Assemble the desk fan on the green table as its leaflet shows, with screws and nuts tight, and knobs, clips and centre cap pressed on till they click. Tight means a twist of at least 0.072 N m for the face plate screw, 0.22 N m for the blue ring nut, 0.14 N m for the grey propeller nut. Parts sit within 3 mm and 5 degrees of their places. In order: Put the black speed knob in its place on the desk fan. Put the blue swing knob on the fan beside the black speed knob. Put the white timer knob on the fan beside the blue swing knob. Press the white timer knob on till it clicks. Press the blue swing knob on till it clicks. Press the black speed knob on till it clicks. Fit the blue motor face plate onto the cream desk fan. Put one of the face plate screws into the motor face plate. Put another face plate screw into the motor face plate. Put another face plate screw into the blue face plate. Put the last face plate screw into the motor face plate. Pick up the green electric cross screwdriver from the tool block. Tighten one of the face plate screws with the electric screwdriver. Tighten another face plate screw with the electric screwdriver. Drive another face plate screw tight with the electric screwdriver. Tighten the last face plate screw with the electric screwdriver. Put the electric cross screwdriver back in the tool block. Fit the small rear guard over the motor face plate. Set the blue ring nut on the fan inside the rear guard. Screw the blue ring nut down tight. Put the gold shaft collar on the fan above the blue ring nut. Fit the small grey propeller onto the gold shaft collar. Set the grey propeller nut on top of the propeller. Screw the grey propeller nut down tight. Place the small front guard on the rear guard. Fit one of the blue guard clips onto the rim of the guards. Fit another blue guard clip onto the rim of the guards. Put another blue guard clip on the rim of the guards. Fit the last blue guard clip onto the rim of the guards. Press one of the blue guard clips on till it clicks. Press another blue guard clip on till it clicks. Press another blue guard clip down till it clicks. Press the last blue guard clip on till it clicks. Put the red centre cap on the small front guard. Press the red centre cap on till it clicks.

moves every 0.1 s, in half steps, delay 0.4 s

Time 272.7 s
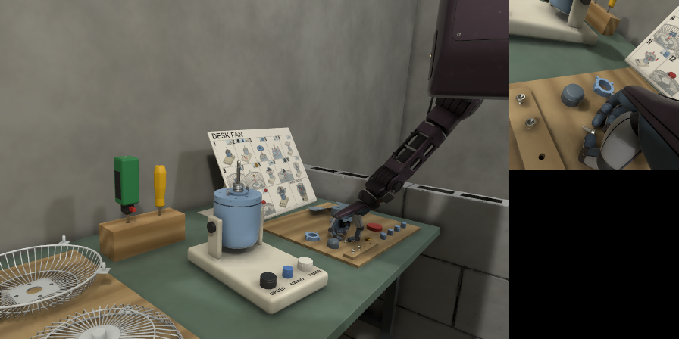C511 R568588466494597477403499523005t515527590i515552592m505536562r492534556l482533549e631492469

Rt500504500i501495500
Ri501495500
Rt500499500i500498499r500500499
Rm500501499r500500498l501500499
Rm500500498
Rt500502499i500498499r500500498
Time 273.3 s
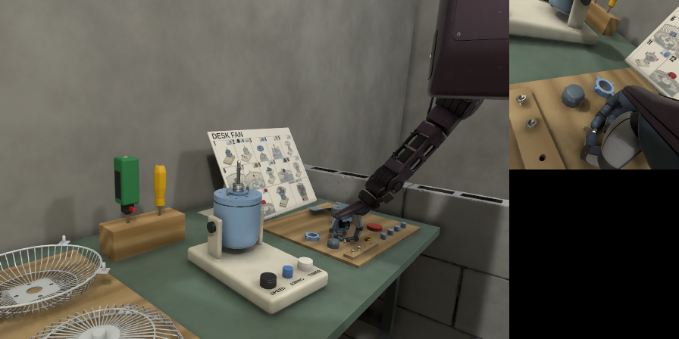C511 R568588466494597477403499523000t514530591i516548592m505536562r492534556l482533549e631492469

hold
R499496498m500500499l500500499
R499494498
hold
hold
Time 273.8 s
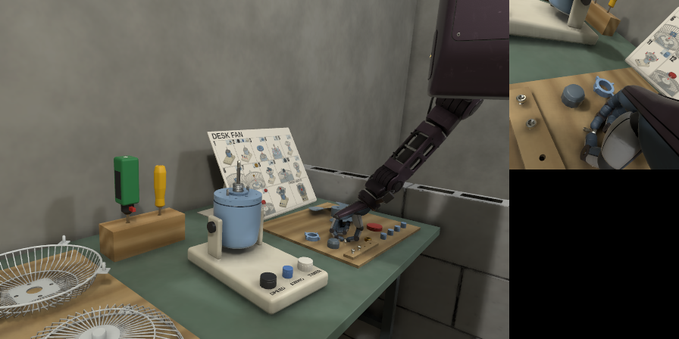C511 R568588466494597477403499523000t514529590i515547592m505536560r492534554l482533548e631492469

hold
R497502499
R497504499
R499504498
hold
hold
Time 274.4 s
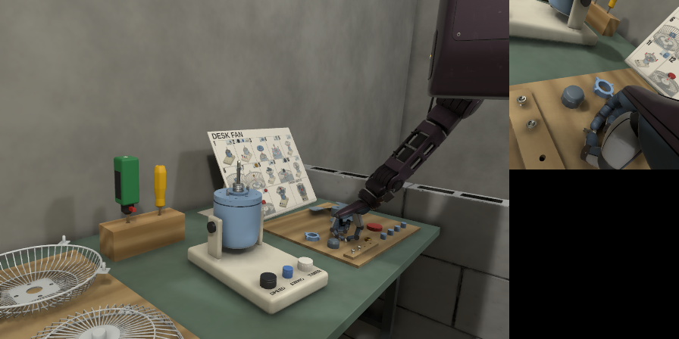C511 R568588466494597477403499523000t514529590i515547592m505536559r492534553l482533548e631491469

hold
Ri500499500
Rt501500500i500499500
Rt500498500i500502500
Rt500496500i500504500
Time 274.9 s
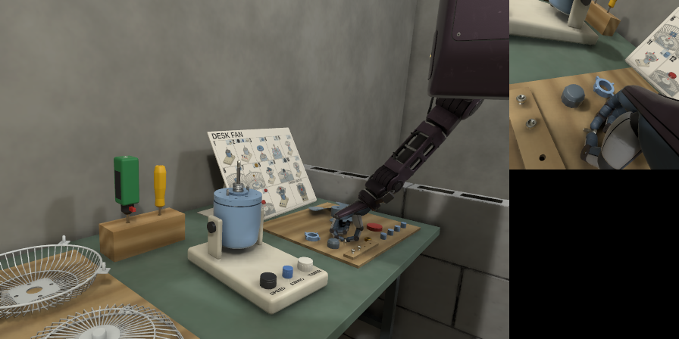C511 R568588466494597477403499523000t514529590i515547592m505536559r492534553l482533548e631492469

hold
Rt500498500i499504500
Rt500501500m500500501r500500501l500500501
Rt500501500
hold
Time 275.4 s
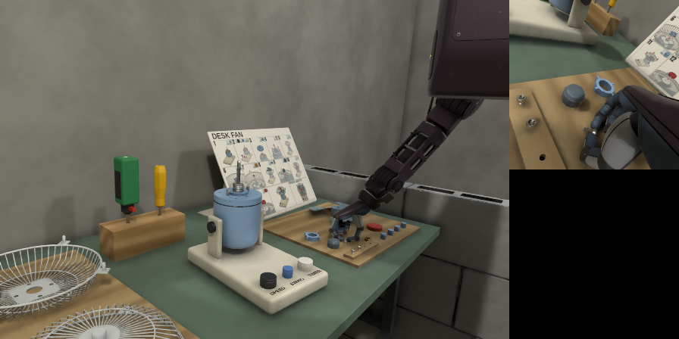C511 R568588466494597477403499523005t514526590i515550592m505536559r492534553l482533548e631492469

R498500501
R499500503
hold
hold
hold
hold
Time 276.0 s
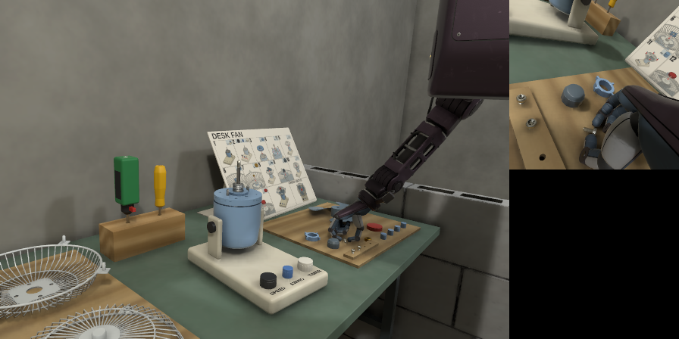C511 R568588466494597476403499523005t514527590i515552592m505536560r492534554l482533549e631492470

hold
hold
Rt501504500i501495500m500500502r500500502l500500501
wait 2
Rt500503500i500495500l500500501
Rt500499500i500498499r500500499
Ri500499499m500500498r500500498l500500499
hold
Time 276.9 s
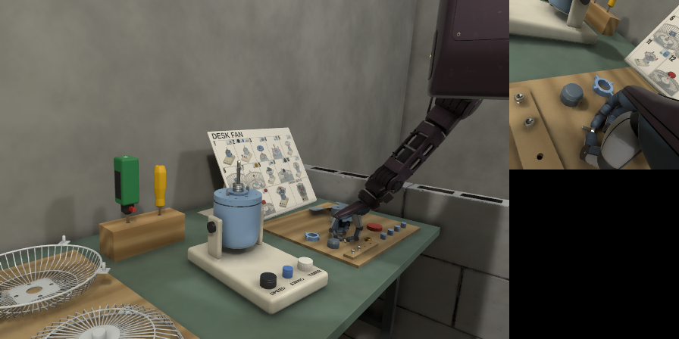C511 R568588466494597477403499523000t515530590i516549592m505536562r492534556l482533550e631492470

Rt500502499i500498499r500500498l500500498
R499498498i500498500m500500499
R499496498
R498494501m500500499
hold
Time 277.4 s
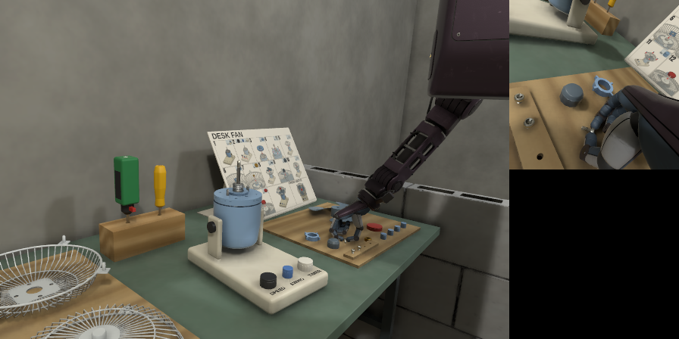C511 R568588466494597477403499523001t515529590i515548591m505536560r492534554l482533549e631492470

hold
hold
R498494494510500498500
R499488492522500495500
R501482487532498493500
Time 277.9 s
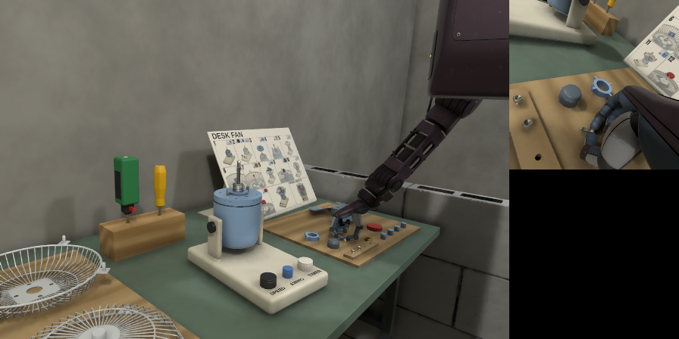C511 R568587467494597477403499523000t515529590i515547592m505536559r492534553l482533548e631491470

R505482487538498492500
R509486485540498492500
R513490484542498491500
R512492482543498493500
R513492479543498493500e531532439
